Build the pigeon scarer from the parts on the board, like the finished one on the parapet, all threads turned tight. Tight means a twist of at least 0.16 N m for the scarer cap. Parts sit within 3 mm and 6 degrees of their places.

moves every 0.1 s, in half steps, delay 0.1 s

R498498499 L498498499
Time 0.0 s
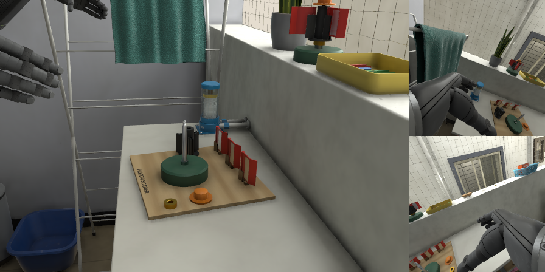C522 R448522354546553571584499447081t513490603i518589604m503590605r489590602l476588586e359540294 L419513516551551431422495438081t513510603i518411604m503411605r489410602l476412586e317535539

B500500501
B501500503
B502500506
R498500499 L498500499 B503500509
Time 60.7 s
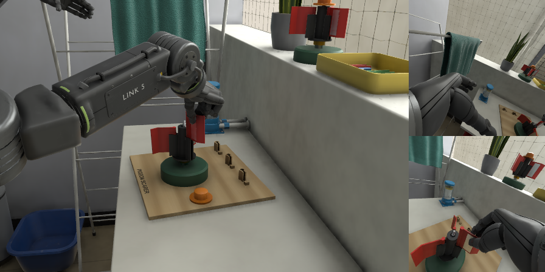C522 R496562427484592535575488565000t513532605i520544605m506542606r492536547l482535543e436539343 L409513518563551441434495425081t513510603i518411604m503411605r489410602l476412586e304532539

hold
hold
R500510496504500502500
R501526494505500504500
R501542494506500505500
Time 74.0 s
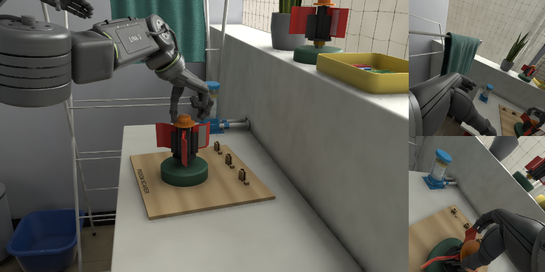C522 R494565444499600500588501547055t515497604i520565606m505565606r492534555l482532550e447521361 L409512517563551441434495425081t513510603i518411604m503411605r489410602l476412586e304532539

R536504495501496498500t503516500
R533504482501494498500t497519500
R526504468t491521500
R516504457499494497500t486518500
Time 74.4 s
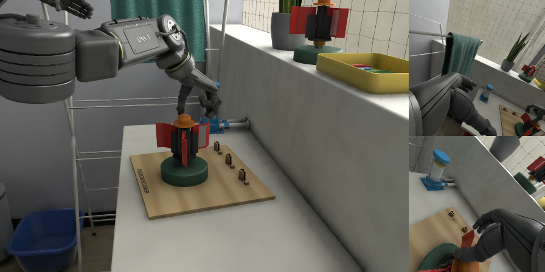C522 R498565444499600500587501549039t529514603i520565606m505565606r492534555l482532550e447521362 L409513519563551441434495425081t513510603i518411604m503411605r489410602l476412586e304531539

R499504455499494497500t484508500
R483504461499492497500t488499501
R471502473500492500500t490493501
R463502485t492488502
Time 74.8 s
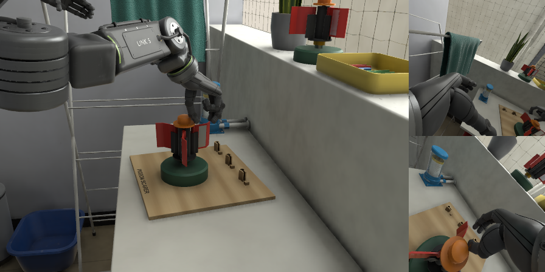C522 R498565437500600500585500552025t511528602i520565606m505565606r492534555l482532550e446521356 L409512517563551441434495425081t513510603i518411604m503411605r489410602l476412586e304532539

R461502499500494500500t496485502
R461502512500494500500t501484502
R469502523500494500500t506487502
R478502532499494502500t509490502
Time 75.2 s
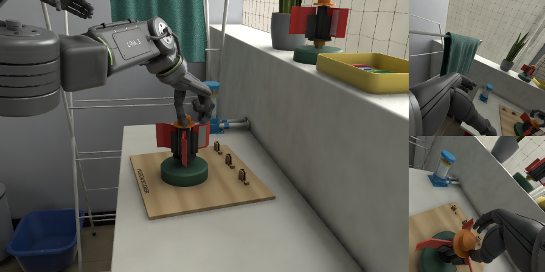C522 R493565437501600500584499555039t502514603i520565606m505565606r492534555l482532550e445522354 L409512517563551441434495425081t513510603i518411604m503411605r489410602l476412586e304532539

R492504536499494502500t511494501
R505504536500494500500t511498501
R517504530t511503501
R525502521501496498500t510509501
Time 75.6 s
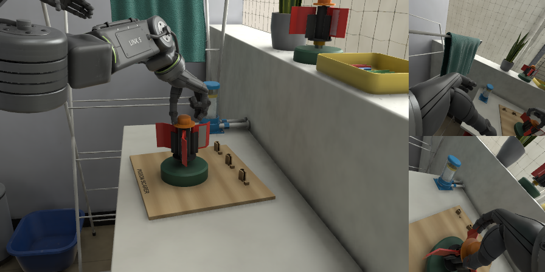C522 R492565444500600500582500558054t512498604i520565606m505565606r492534555l482532550e446522359 L409512518563551441434495425081t513510603i518411604m503411605r489410602l476412586e304532539

R533502509501494498500t506514500
R536504495501494498500t501518500
R534504481501494498500t497519500
R525504465501494498500t492518500
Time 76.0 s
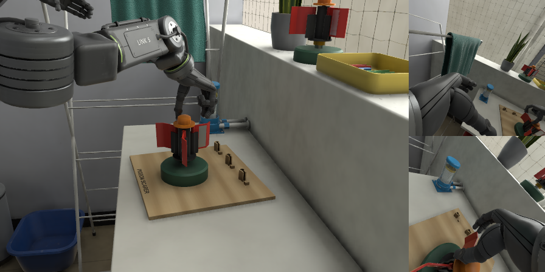C522 R497565445500600500580500560042t529510603i520565606m505565606r492534555l482532550e447522362 L408513519563551441434495425081t513510603i518411604m503411605r489410602l476412586e304532539

R512504457500494500500t489510500
R496504456500494500500t489502501
R481502465500494500500t488495501
R469502472501494498500t486490501
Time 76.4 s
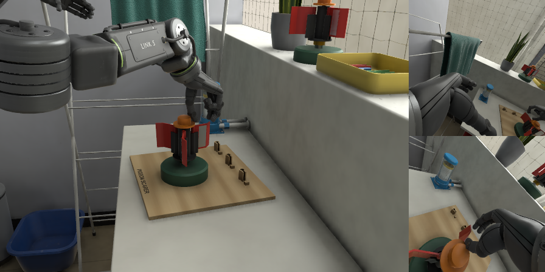C522 R499565439500600500578500562023t517529602i520565606m505565606r492534555l482532550e446522357 L409513518563551441434495425081t513510603i518411604m503411605r489410602l476412586e304532539

R461502484500492500500t489484502
R458502496t494480503
R462504511499494502500t501480503
R468502525500494500500t506485502
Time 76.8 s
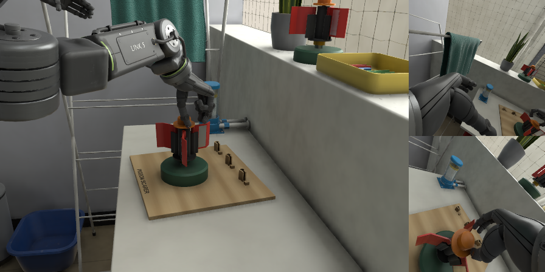C522 R493565438500600500576500565039t503514603i520565606m505565606r492534555l482532550e445523353 L409512517563551441434495425081t513510603i518411604m503411605r489410602l476412586e304532539

R480502533500494500500t508490501
R493504534500494500500t509494501
R507504532500494500500t510499501
R518502528500494500500t509503501
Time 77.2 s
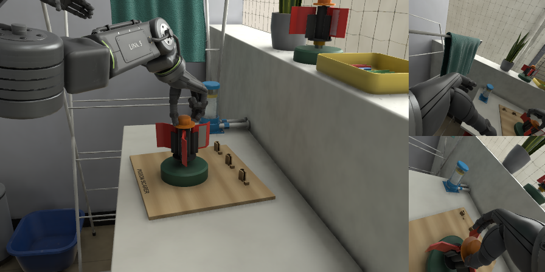C522 R491566443500600500574500567051t507501604i520565606m505565606r492534555l482532550e445523356 L409512518563551441434495425081t513510603i518411604m503411605r489410602l476412586e304532539

R526502519t509509501
R533502509501496498500t505515501
R537502497501494498500t499519500
R535502481501494498500t493521500
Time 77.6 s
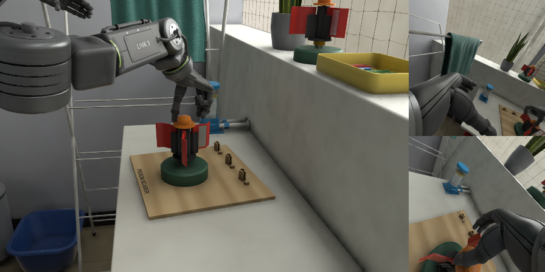C522 R495565446499600500572500569052t528501604i520565606m505565606r492534555l482532550e447523362 L408513518563551441434495425081t513510603i518411604m503411605r489410602l476412586e304532539

R527502466501494498500t489519500
R515502454501494498500t484511499
R497502454501492498500t487501500e496494467
R480500462t488495500
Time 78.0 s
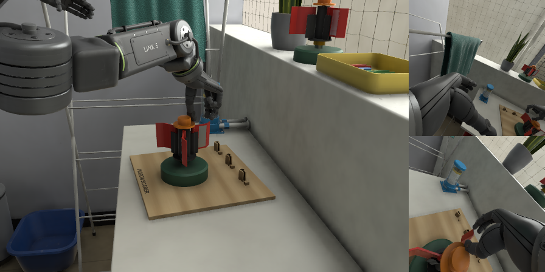C522 R499566442500600500570500571027t518525602i520565606m505565606r492534555l482532550e446523359 L409513518563551441434495425081t513510603i518411604m503411605r489410602l476412586e304531539

R468500474498494499500t491490502
R460500486500494500500t495487502
R459502498499494502500t500484503
R463502509499494502500t503484503
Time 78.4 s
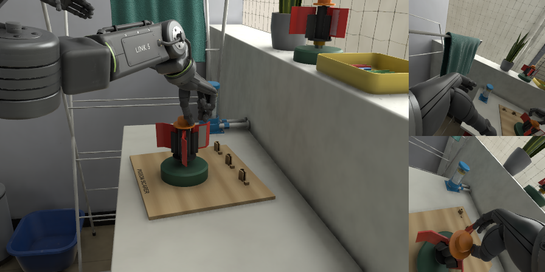C522 R493565438501600500568499574033t505520602i520565606m505565606r492534555l482532550e445522352 L409512518563551441434495425081t513510603i518411604m503411605r489410602l476412586e304532539

R472502509t506486502
R480498495t509488502
R489494486500498500500t510492501
Rt506498500
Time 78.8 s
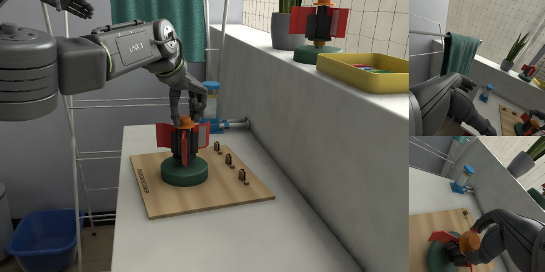C522 R490565438500600500566500575047t512506605i520565606m505565606r492534555l482532550e444522351 L409513518563551441434495425081t513510603i518411604m503411605r489410602l476412586e304532539

R498494490t502506500
Rt500508500
hold
R498500499t499503500
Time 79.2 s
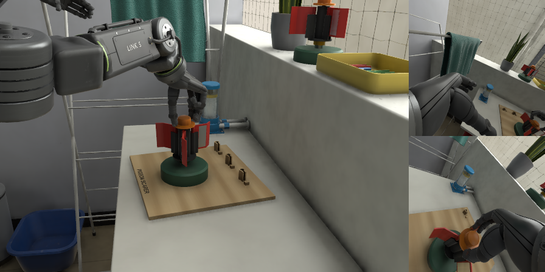C522 R490564437500600500566500575041t513512605i520565606m505565606r492534555l482532550e444522350 L409513518563551441434495425081t513510603i518411604m503411605r489410602l476412586e304532539

Rt499502500i500497500m500497500
R498500499500506500500t499505500i500494500m500494500
R497498496500510500500
Rt500505500i500494500m500494500
Rt500505500i500494500m500494500
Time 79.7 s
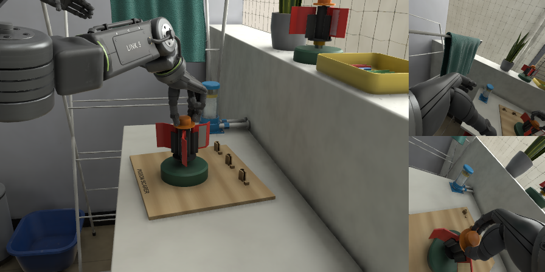C522 R490564437500600500568500573030t512517605i520560606m505560606r492534555l482532550e444522351 L409513518563551441434495425081t513510603i518411604m503411605r489410602l476412586e304532539

Rt500505500i500494500m500494500
R498500499t500503500i499499500m500497500
Rt501510498i499494499m500496498l501501500
R496500498500502500500t502519494i498490497m500492496r500500498l501501498
Rt503526490i498486495m499488494
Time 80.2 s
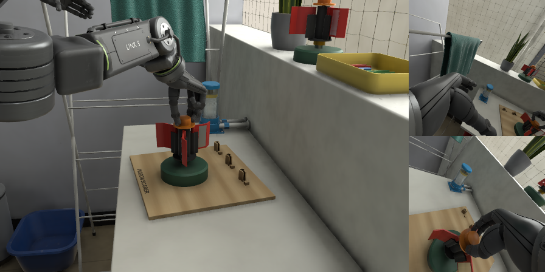C522 R490564437500600500569500572024t513520605i520556606m505555606r492534555l482533550e444522351 L409513518563551441434495425081t513510603i518411604m503411605r489410602l476412586e304532539

R498498499500506500500t502525491r500500498
R499498497500520500500r500500498l500500498
R499498497500538500500t503524492m500489496r500500498
R499498497500550500500r500500498l500500498
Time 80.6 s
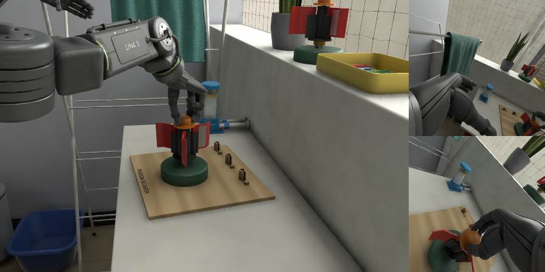C522 R490565437500600500574500567022t511521604i520556605m504555605r492534552l482533547e444522351 L409513518563551441434495425081t513510603i518411604m503411605r489410602l476412586e304532539

R499498497501554498500
R499498497501556498500t507524492i498488496m500489495r500500498l500501498e508494526
R499498497500554500500e510478529
R500496496500538500500
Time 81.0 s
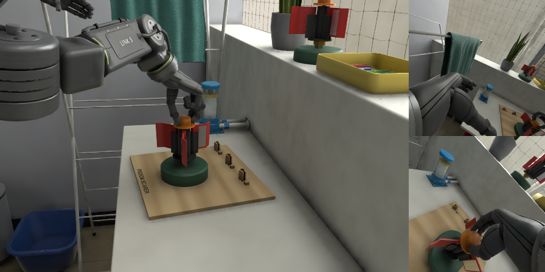C522 R489565437500600500589500545021t508521604i521555605m505555605r492534550l482534545e445523354 L409513518563551441434495425081t513510603i518411604m503411605r489410602l476412586e304532539

Rt511524492m499488495r500501498l500501498
hold
hold
R499496497500502500500t513524492r499501499
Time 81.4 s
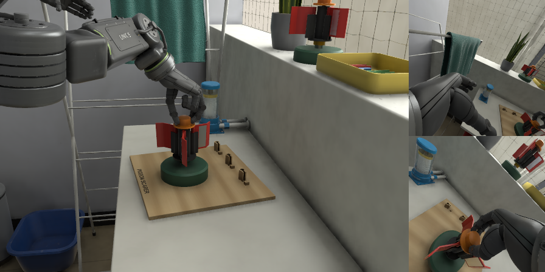C522 R490565437500600500595500530021t507521604i521555605m506556605r492535548l482535543e446520356 L409513518563551441434495425081t513510603i518411604m503411605r489410602l476412586e304532539

hold
hold
R499498497500514500500t513525491i497488496e504486511
R499498497500528500500e507480523
